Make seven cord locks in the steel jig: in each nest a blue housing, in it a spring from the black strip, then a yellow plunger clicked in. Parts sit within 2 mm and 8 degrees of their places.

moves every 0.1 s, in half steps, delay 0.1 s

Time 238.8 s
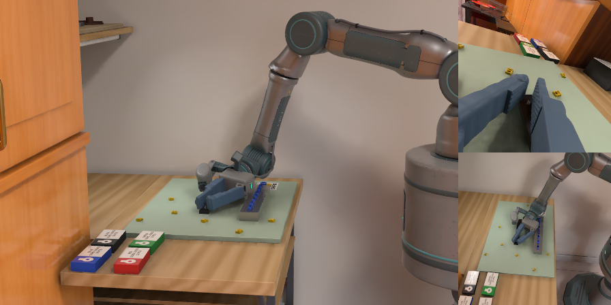C513 R477629691445522419417492554011e548529721

hold
hold
R502500499
hold
hold
R502500499500500500494
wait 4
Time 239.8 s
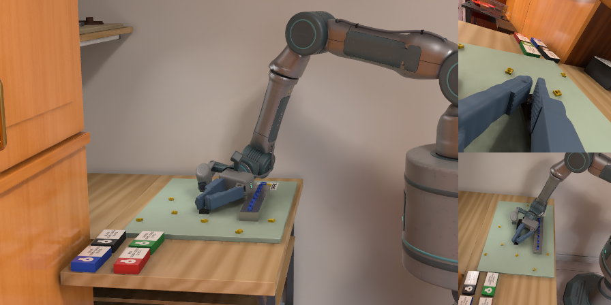C513 R477629691445523419416493554006e547529721

hold
hold
R502500499
hold
hold
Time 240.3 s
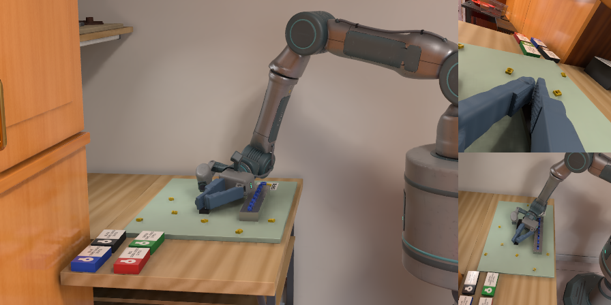C513 R477629691445523419416493554002e547529721

R502498499
R502494499
R502492499
R502488499
R502486499
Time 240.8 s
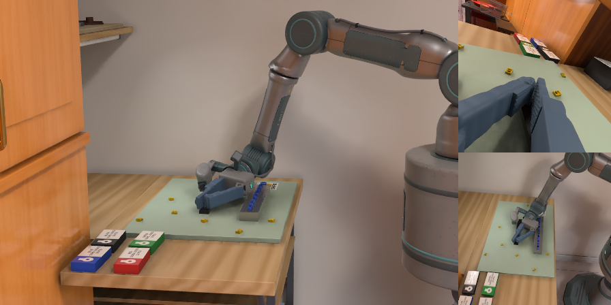C513 R477629691445523419416492554002e548528721

R506480498
R515474495501500502500
R530468494
R552466490501498504500
R571468485501498504500
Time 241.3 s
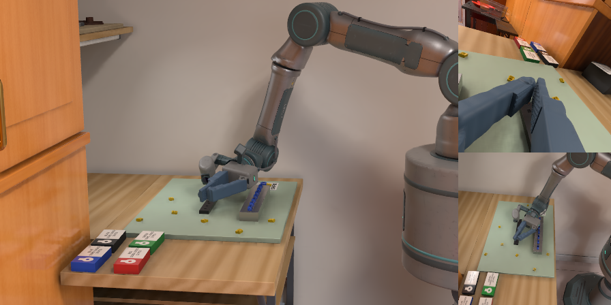C513 R481623690445523420417491555002e551520721

R583478483504500505500
R588490483504498505500
R577504485
R560512489501498502500
R537514491
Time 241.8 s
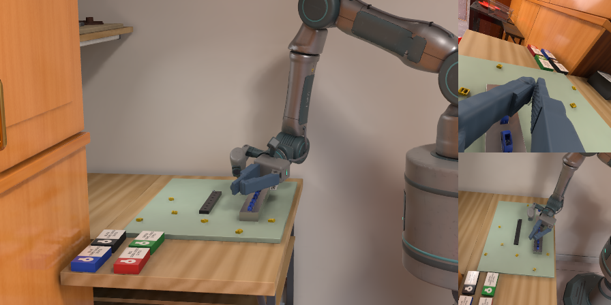C513 R500620687444523420417487554002e556513724

R521512494
R509506497
R504502499501500502500
hold
R501498497
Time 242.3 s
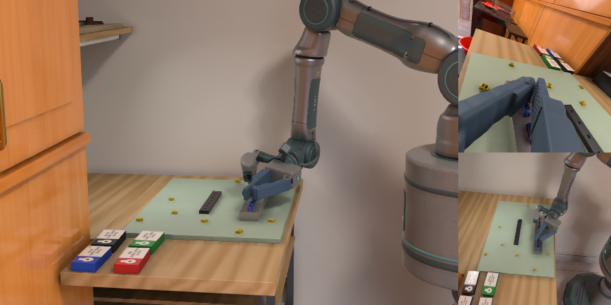C513 R505623686444522420417486554002e557515726

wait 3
R501498497
hold
hold
R501500497502500499500
R502504499503500501500
R502504499503500501500
R502504499
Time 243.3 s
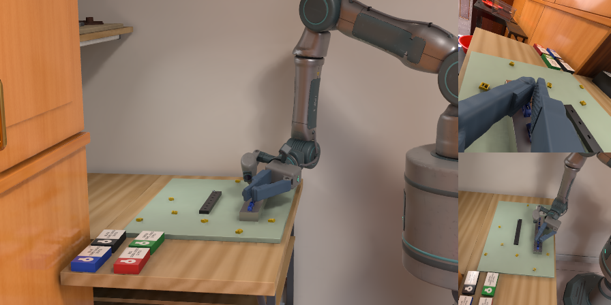C513 R505623686444523420417485554002e556515726

hold
hold
hold
R501500497
hold
R501500497
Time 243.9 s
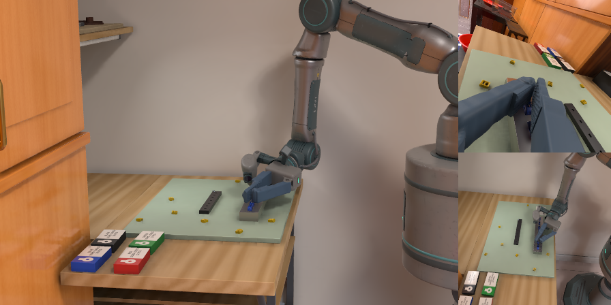C513 R505624686444523420417485554002e556516726

R502500499
hold
R502500499500500500509
hold
R499500498500500500510
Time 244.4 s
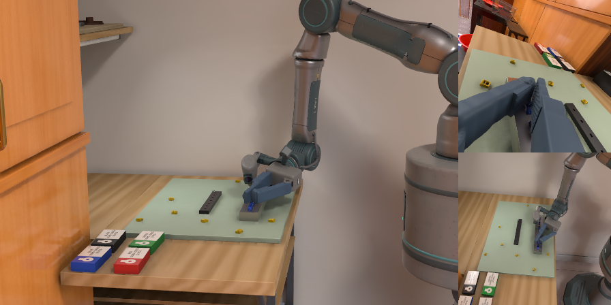C513 R506624686444523420417485554002e556516727

R499498498500500500503
hold
R502496499
R502492499
R499486498
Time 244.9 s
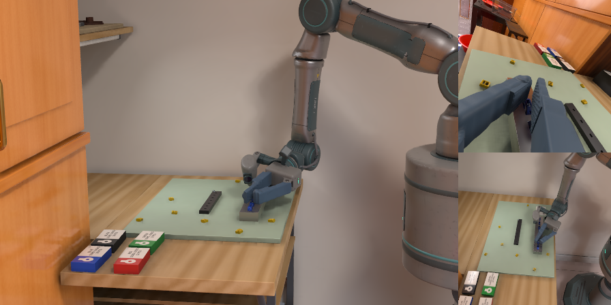C513 R505624686444523420417485554008e556516727

R498482501504500499514
R492482518516496492500
R481484541533492484500
R466490565551488475500
R458498585565486468500
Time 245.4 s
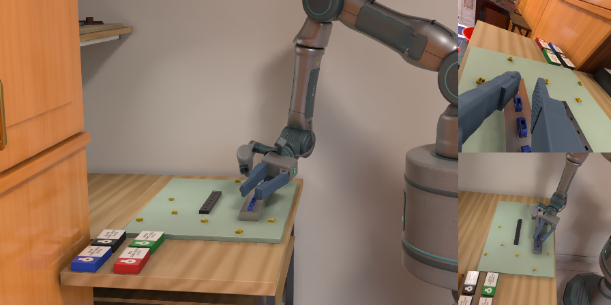C513 R503621690448535422415484550022e559507724

R451506600574484463500
R450512609578484461500
R448516610578484463500
R451520607576486464500
R457522594568488469500
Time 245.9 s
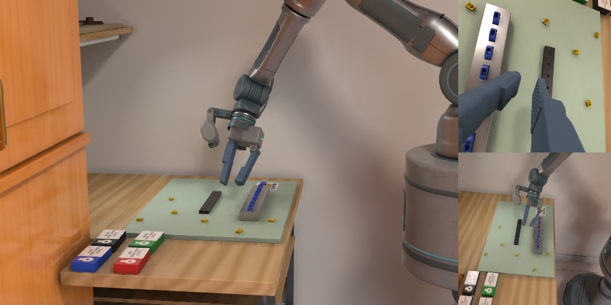C513 R491623716478587457404489526022e559495711

R466524578556490473500
R477522555542492481500
R488518532528496488500
R498510513
R503504503506500498500
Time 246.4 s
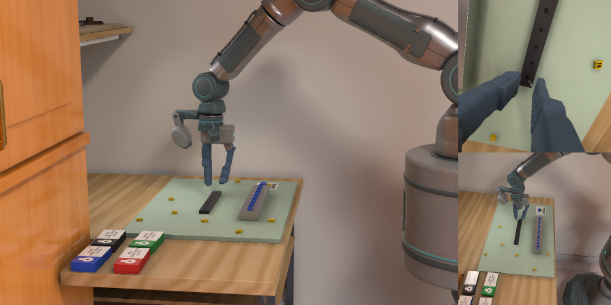C513 R482629734499600498401500515022e549503705

R504500501
hold
hold
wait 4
R502506499
R504514499498498501500
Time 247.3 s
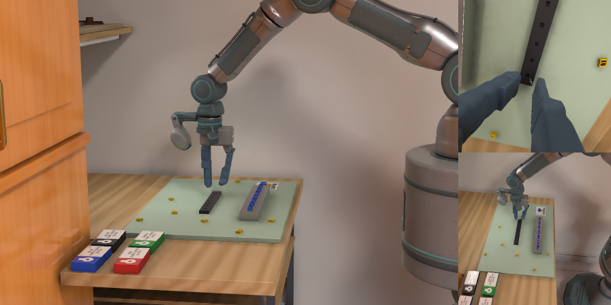C513 R482629735500600500401500515022e549504704

R502514499
R502508499
R502504499
hold
hold
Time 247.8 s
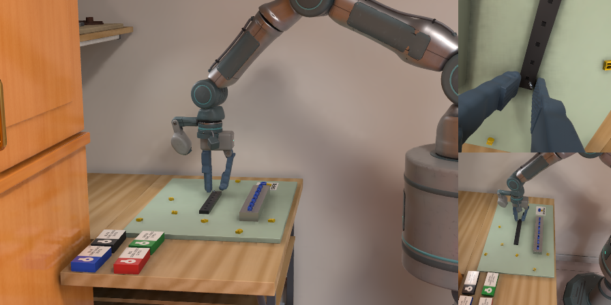C513 R482633734500600499401500514022e548506705

R504498499
R506498498
hold
R506496498
hold
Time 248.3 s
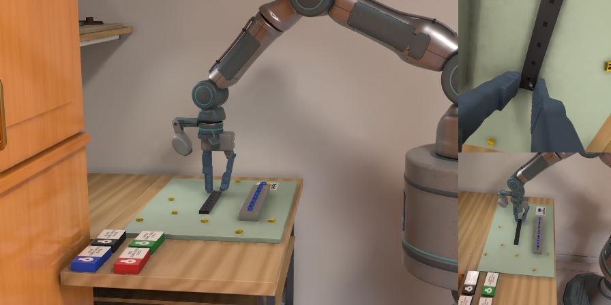C513 R483633734500600499401500514022e548505705

R508496499
hold
R510496498
R512496498
hold
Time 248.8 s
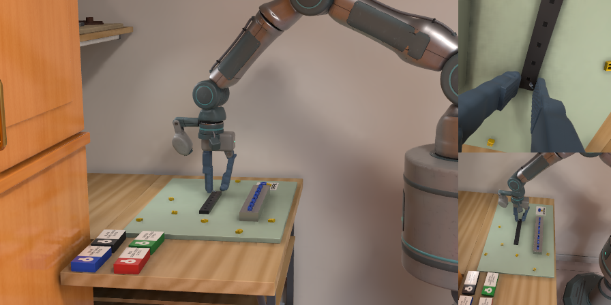C513 R483633734499600500401499514022e549504705

R514496497
R512496498
R512494498
R510488498
R503484501
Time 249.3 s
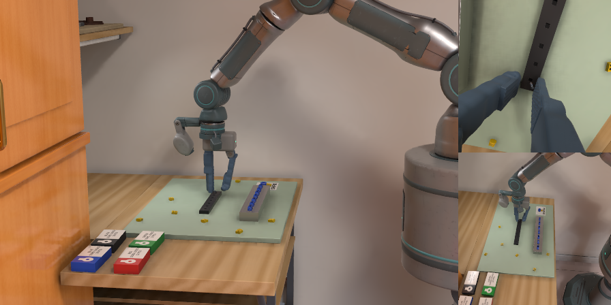C513 R484632734500600499401500514022e549503705

R498490501
hold
hold
hold
hold
